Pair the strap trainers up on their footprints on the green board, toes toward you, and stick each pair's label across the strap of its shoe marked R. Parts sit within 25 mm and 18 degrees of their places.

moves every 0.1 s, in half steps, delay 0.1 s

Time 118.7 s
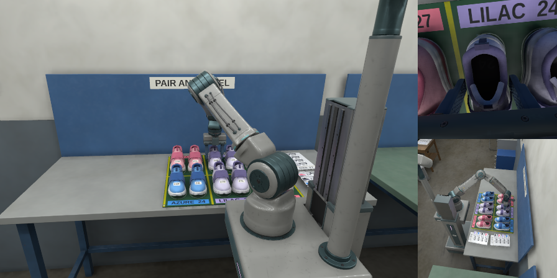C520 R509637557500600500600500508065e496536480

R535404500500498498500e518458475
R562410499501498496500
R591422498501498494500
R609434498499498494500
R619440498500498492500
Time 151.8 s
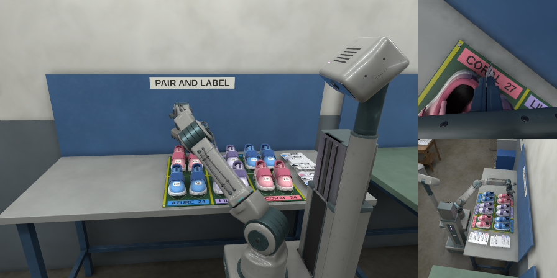C520 R467630574497594534569477569000e488578468

R505484505
R508464508
R508440508
R504424501500502500500
R500412490500504500500
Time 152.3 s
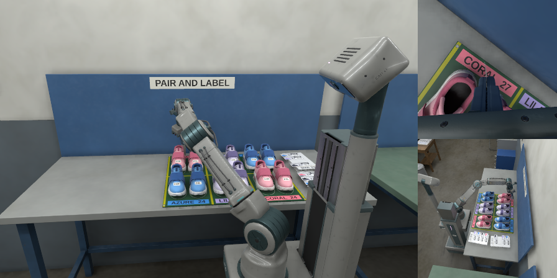C520 R468623575497594534569477569000e490577470

R497410475502512498500
R488430444506530493500e474480451
R480456414511552488500e442478409
R475480392516564485500e424484381
R478490387521570486500e423496374
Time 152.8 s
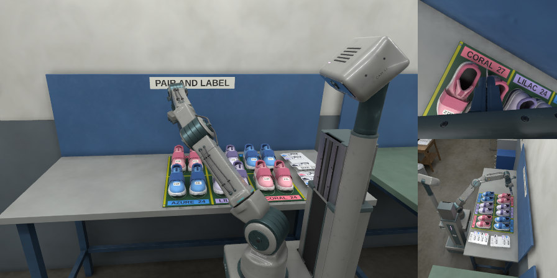C520 R466605565508593537580472553000e488573462

R477496384527570488500e425512375
R476502388532568487500e430530384
R477526411533560489500e431550405
R480548442531550490500e437562433
R488558479520530494500e454556469
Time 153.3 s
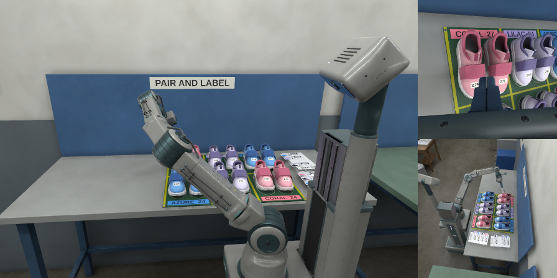C520 R460605538540580545591458494000e470577433

R497548505
R501528513
R501512506
R498502500500500500500
R500500500
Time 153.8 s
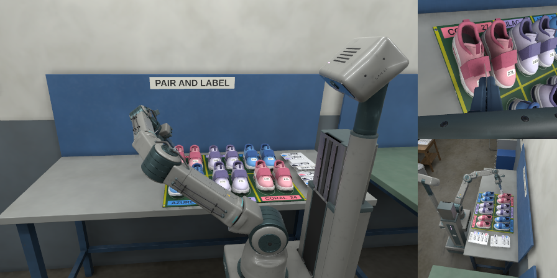C520 R459614537548575546588457479000e464585429

hold
R501510513501502496500
R505532532501504488500
R503544542499500494500
R501534531498488516500
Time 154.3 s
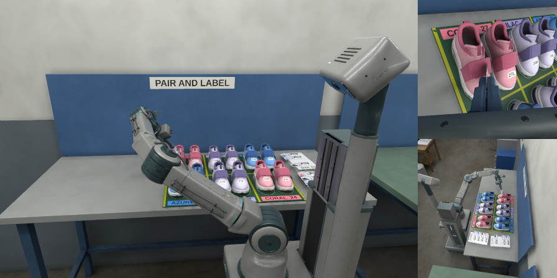C520 R459617539551573545586454477000e463588432

R502516517500476537500
R501510513498472547500
R497514512498474545500
R495512511499476543500
R494514507499476541500
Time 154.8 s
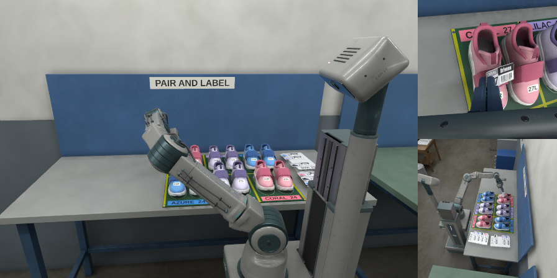C520 R459623545522584550597478493000e470576431

R496512507498476538500e564438508
R499510506497482530521e551454511
R499504504498490516500
hold
R500500500
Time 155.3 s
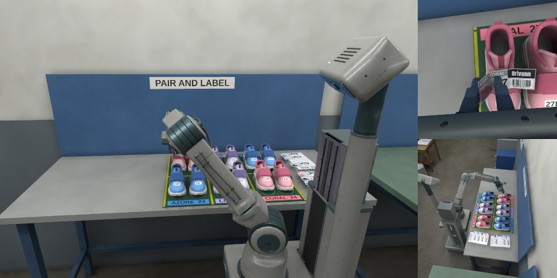C520 R459626547490586550599506510021e483563432

hold
hold
hold
R500504502500500500486
R499506504
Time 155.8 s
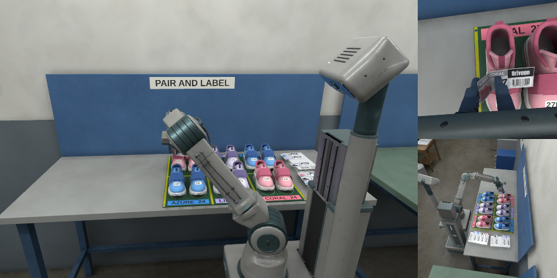C520 R459626547490586550599506510021e483563432

R499506504
R500504502
hold
hold
R500502500
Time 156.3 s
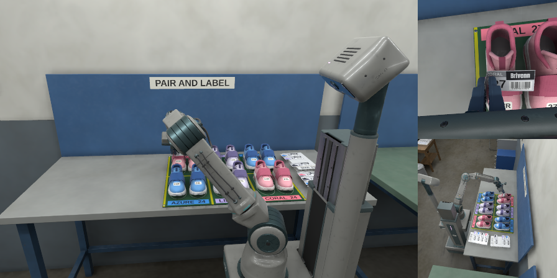C520 R458627548490586550599506510004e483564433

hold
hold
hold
R500502500
hold
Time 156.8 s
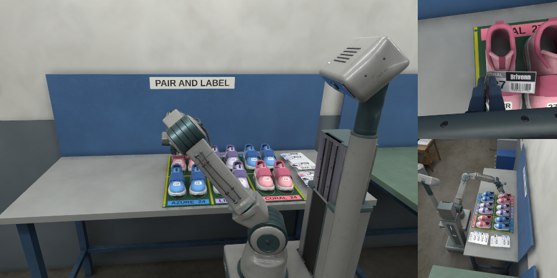C520 R458627548490586550599506510004e483564433

hold
R500504502
hold
hold
hold
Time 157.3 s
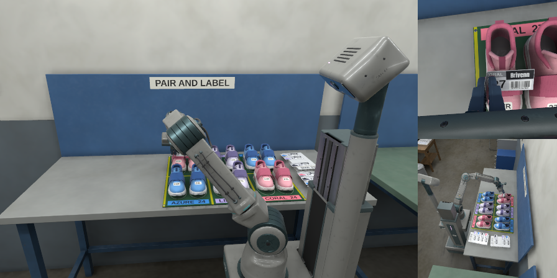C520 R458627548490586550599506510004e483564433

hold
hold
R498502500
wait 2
R500496500
R500490498
hold
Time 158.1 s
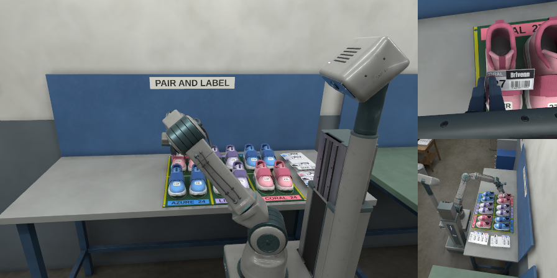C520 R458627548490586550599506510004e483564433

hold
hold
hold
hold
R500502502
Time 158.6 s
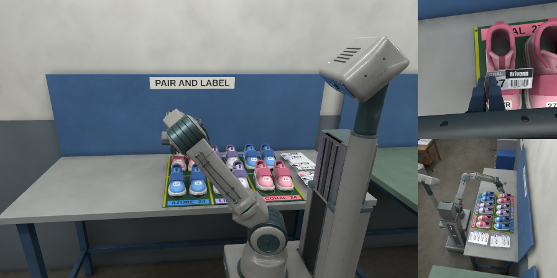C520 R458626547490586550599506510004e483563432

R500506502
hold
hold
R500502500
hold
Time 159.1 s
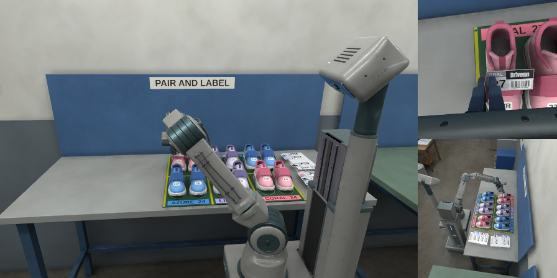C520 R458627548490586550599506510004e483564433

hold
hold
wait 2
R500502500
hold
hold
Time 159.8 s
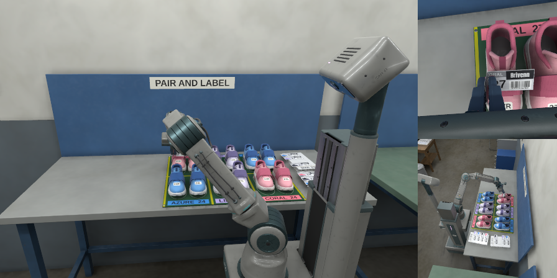C520 R458627548490586550599506510004e483564433

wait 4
R500496500
R500490498
R500490498
hold
hold
R500500500500500500526
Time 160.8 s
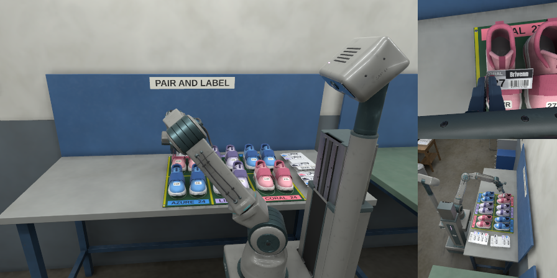C520 R458626547490586550599506510004e483563432

hold
hold
hold
R500498500500500500518
hold
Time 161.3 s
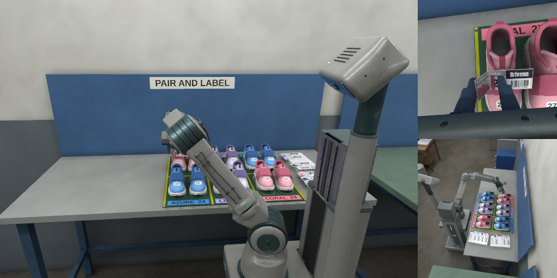C520 R458626547490586550599506510030e483563432

R498500502
R494500501
R492500500
R492500498
R494500499
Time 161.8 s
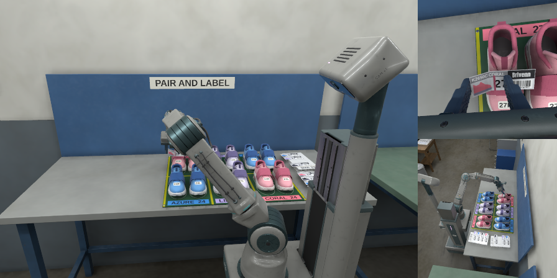C520 R457626547490586550599506510048e483564433

R494500499
R496500499500500500518
R506500501
R514500501
R514500501
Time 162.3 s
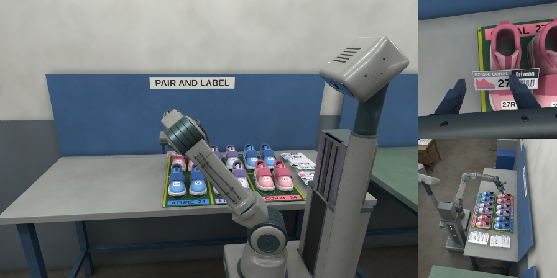C520 R456626547490586550599506510066e482564433

hold
hold
hold
hold
R506474499
R517450498498502500500
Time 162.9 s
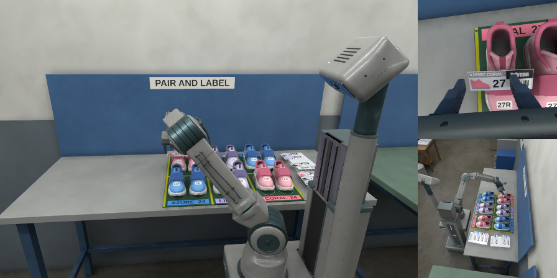C520 R458626547490586550599506510066e483563433

R549440492496502499500
R583452486493502496500e539468492
R611472480489502493500
R624490476487502493500
R630502478485502493500
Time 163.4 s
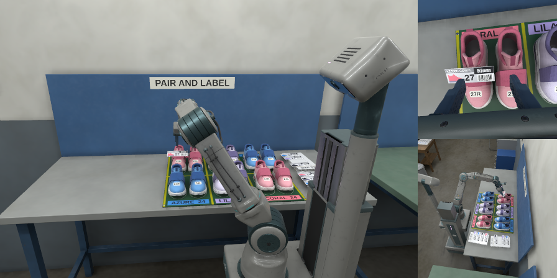C520 R476615544493589545600503508066e491557431

R634502479487502493500
R630502478488502491500e547476500
R630502476488502491500e542480503
R630502476486504491500e541482507
R632502478485504493500e545482510
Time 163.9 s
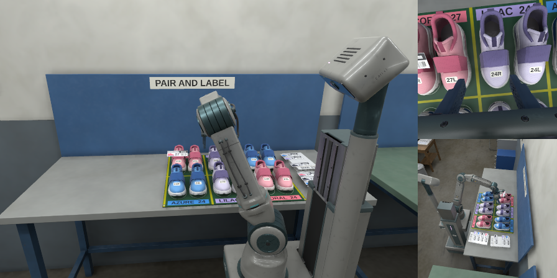C520 R509615539500594535600498507066e505549431

R630500478487502493500e542486513
R630500478487502493500
R630500476488502491500
R630502476488504491500
R630502476488502491500
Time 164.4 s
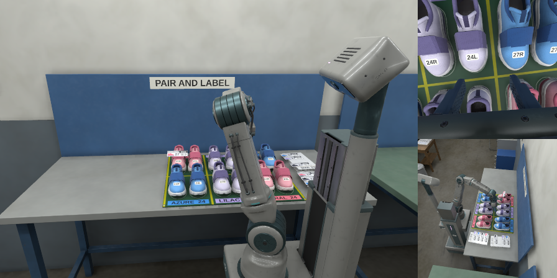C520 R542615533506597524600492505066e516545434

R630500478488502491500e525502536
R632500478488502491500e519506543
R630500478487504493500
R630500478487504493500
R630498478488502491500
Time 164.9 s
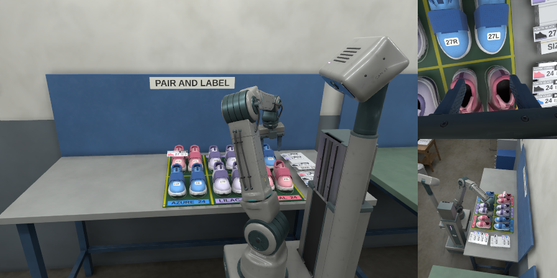C520 R575616527513598513599486504066e523546443

R630498478488502491500
R628506477488502491500
R609534481490502492500
R583560486493502494500e518528559
R547566492497502495500e506524544
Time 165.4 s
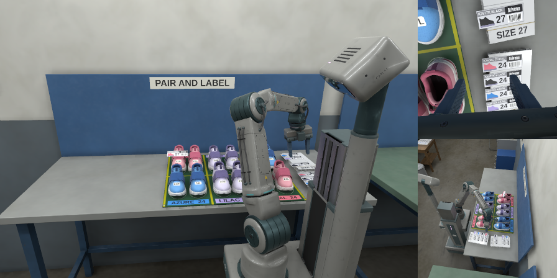C520 R606620522520598502598480504066e531550458

R519554496498502498500
R500530498
hold
hold
hold
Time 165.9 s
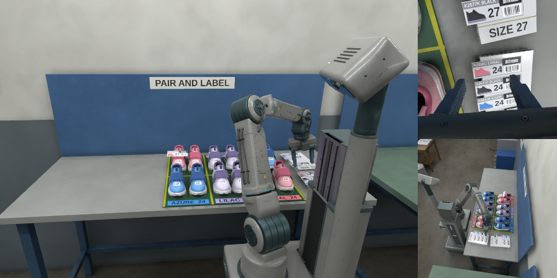C520 R610629521521598501598479503066e532553464

hold
R505530503
R513558505
R516570503
R514556501
R515532499
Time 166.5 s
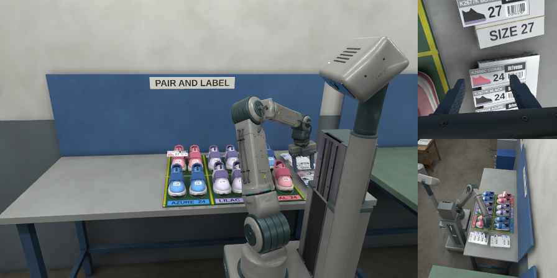C520 R612638522521598501598479503066e533556468

R516508502
R515486499
R510476500
R513474499
R516476500
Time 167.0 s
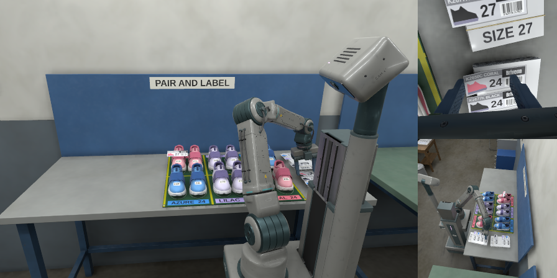C520 R615640522520598501598479503066e536557470

R518480500
R516484500500500500468
R512492501
hold
hold
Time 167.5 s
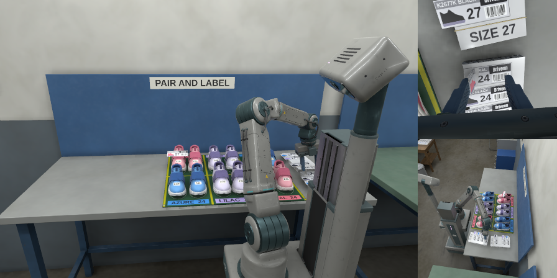C520 R619635522521598501598479503037e538556470

R498502500500500500488
R490512500499500504500
R480522500500500510500
R480528500499500514500
R485524501501500515500
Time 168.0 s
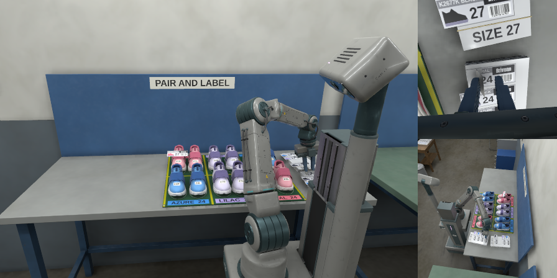C520 R617638522518598501598482503022e538557470

R494514501500500510500
R496506499501500504497
hold
R500500500500500500500
hold
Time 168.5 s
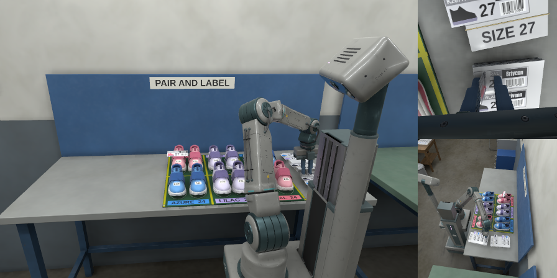C520 R615641522511599501599489503019e541557471

hold
hold
R500500500500500500481
hold
hold
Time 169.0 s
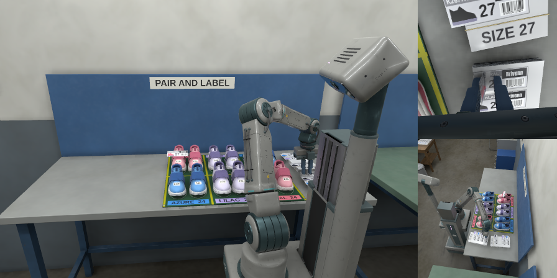C520 R615641522511599501599489503005e541557471

hold
hold
hold
R504480499500500492500
R512462501502500482500e472492488
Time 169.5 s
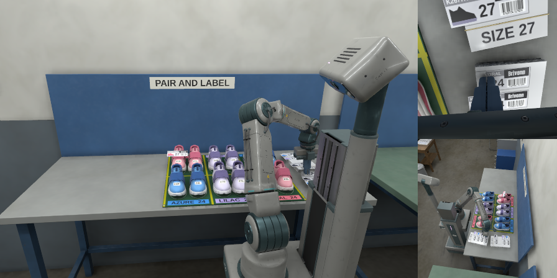C520 R615641522511599500599489503000e541557471

R526452502507500471500
R538456502512500466500
R538444504518502467500
R528426504523502472500
R513398505516502483500
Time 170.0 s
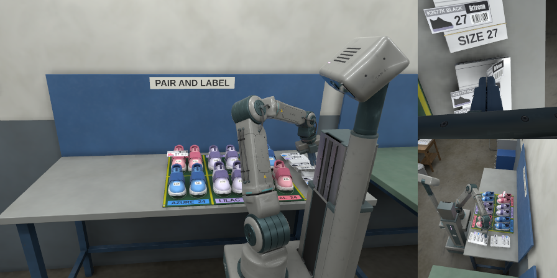C520 R622628523535593509594465500000e534554466

R500384498508500492500e491480457
R476398487507500497500e484476443
R451426473509500498500e478466415
R436452463511500498500e469468407
R435480463511500498500e448486429
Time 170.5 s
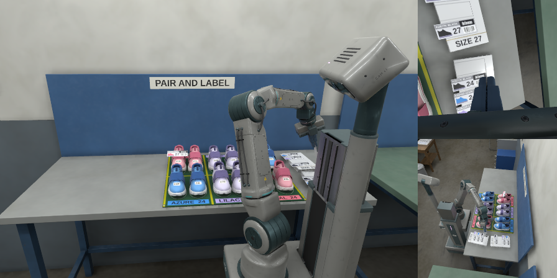C520 R617604520541589518591459496000e530547451

R435498463511500498500e422506456
R432502464511500498500e401520474
R418502455513500497500e379534471
R398500444515500497500e365546445
R381500437519500496500e364556419
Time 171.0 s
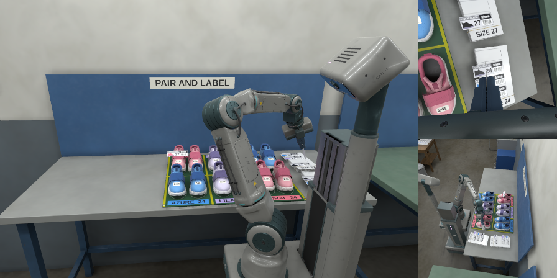C520 R599603509543586528590457491000e509549438

R380500432521500497500e372566404
R382502433519500496500e379578397
R381502435519500496500e388592395
R388520450517500498500e404598405
R398544471517500498500e423598421
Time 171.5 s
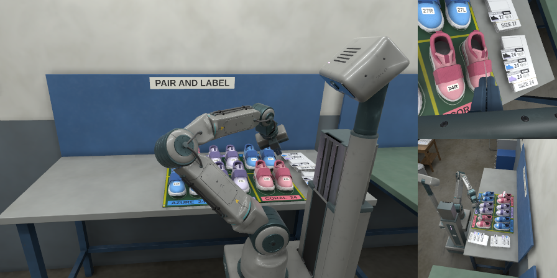C520 R569603493546577544589456484000e478567414

R431560497510500500500e451570454
R466556515
R492538519
hold
R500502502
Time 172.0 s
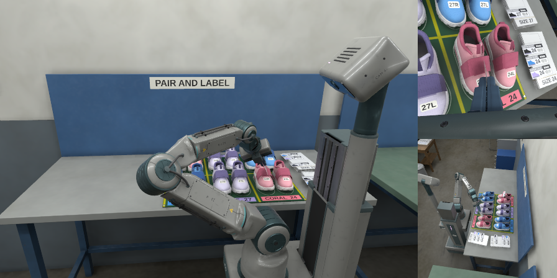C520 R557615493546574549588457481000e467581403

hold
hold
hold
R501522525500508490500
R504540548501512486500
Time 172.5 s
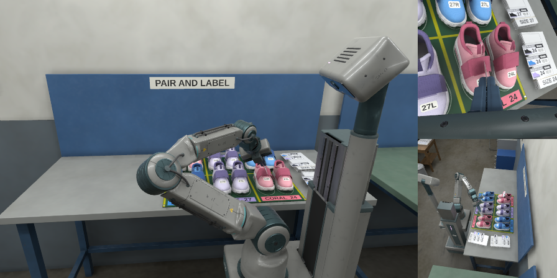C520 R557615493546574549588457481000e467580404

R502542548499502504500
R503524525500486529500
R501512513499474543500
R499512512498472545500e616382493
R499514512498474545500e616398501
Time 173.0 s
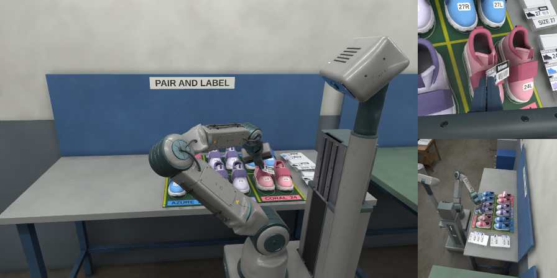C520 R557622502532580550595470488000e475570409

R498514510499476541500
R496514509500476539500
R496512507498478534521e598444522
R499508506499486524500e559468521
hold
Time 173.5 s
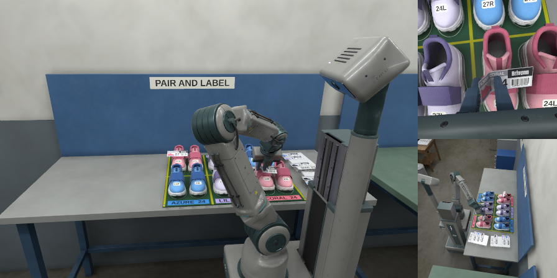C520 R557626504493585551600504508021e503549411

hold
hold
hold
R508500500500500500479
R516498500501502496500e491504512
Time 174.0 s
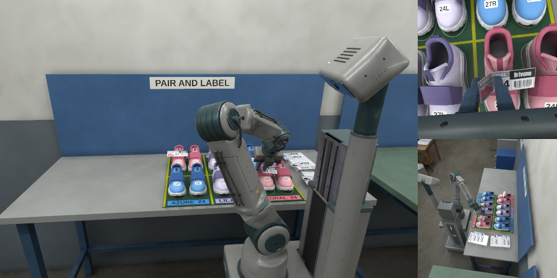C520 R557626504491585551599506509021e506548413

R520490494502516474500
R511480488501530449500
R498474483501536439500
R493476484502534443500
R488476481503532449500
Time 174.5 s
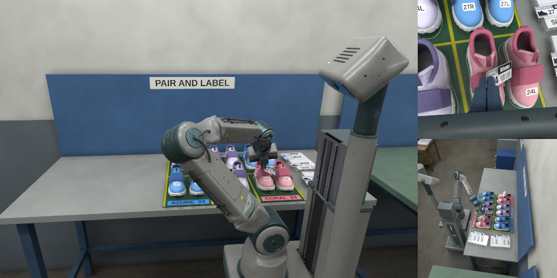C520 R559622502528582551596474490000e483562412

R486478479504528456500
R490492488502518472500
R498510502500506492500
R501516513498490516500e528454504
R501516515498478534500
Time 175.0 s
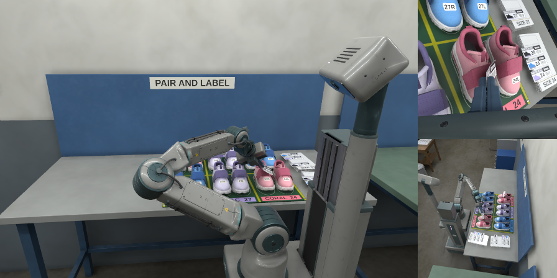C520 R557620499554571546584452475000e461588412

R501514513498474545500e593378496
R499512512498472545500e602386504
R497512514499474543500
R497514512497476540500
R498514510498476538500
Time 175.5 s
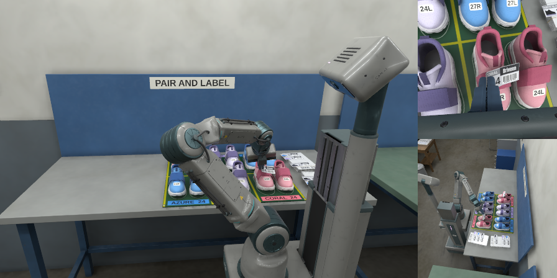C520 R557624503514584552599486496000e482562412

R496512507498478534521
R497506503501486523500
R498502502500494510500
hold
hold
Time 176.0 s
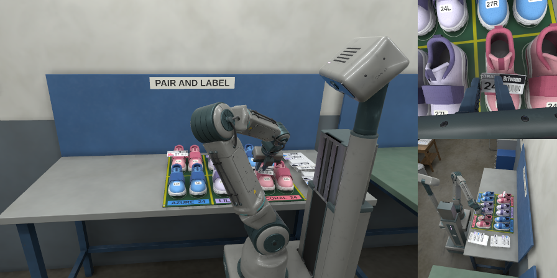C520 R556626504490585551599506509021e502549415

hold
hold
R496500501500500500479
R490500500501504496500
R495490493502516474500
R503480486501530449500
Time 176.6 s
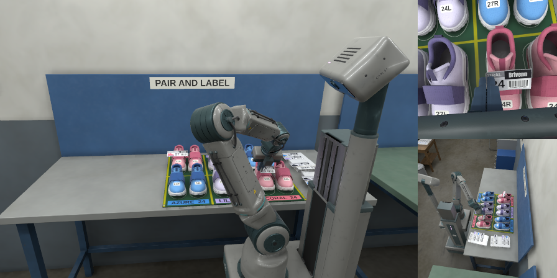C520 R556626504491585551600505508000e501550414

R505476485503536439500
R507476485502534443500
R508476481503530449500e383640509
R507476479502528455500e405636514
R503494488500518471500e444592514
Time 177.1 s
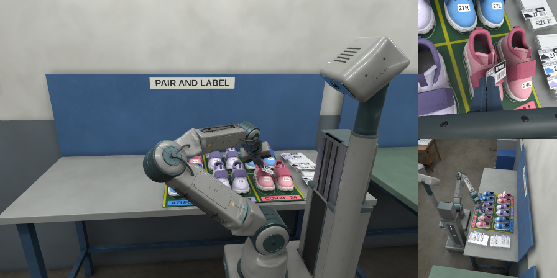C520 R557620500542576549591462482000e467579412

R502510502500506492500
R503518513498490516500
R501516515498480534500
R501512513498474545500
R497512514498472545500
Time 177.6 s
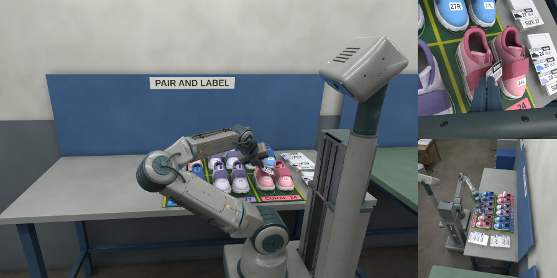C520 R557621500544576548590460481000e466580413

R497512512499474543500e609394500
R498514510499476541500e607412507
R498514510498476538500
R496512509498478534521
R499508506499486522500
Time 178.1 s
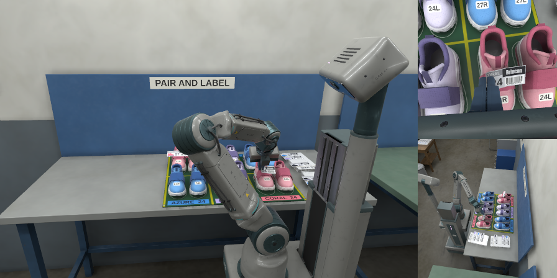C520 R557625503503586552600495502000e493554413

R498504502500494510500
R498500500
hold
hold
hold
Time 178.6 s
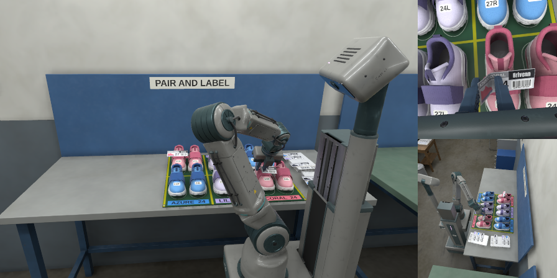C520 R556626504490585551599506509021e503549415

R500502502500500500486
R499502504
R499502504
R500502502
hold
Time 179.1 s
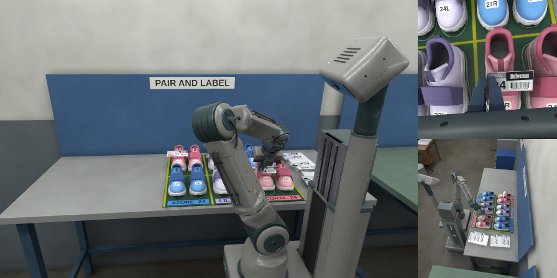C520 R556626504490585551599506509004e503549415

R500502500
hold
hold
R500502500
hold
hold
